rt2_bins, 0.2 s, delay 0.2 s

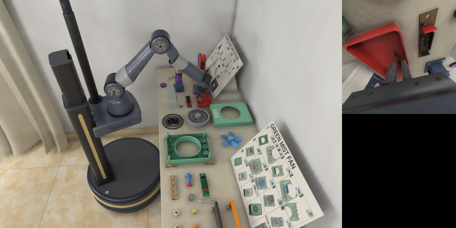R 567 -90 793, 18 47 -86, -93 37 1, 16. Base. Camera -98 -1128 1764, 29 67 -68, 90 -43 -3

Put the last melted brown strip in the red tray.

0 120 126 150 112 95 167 218 128 128 128
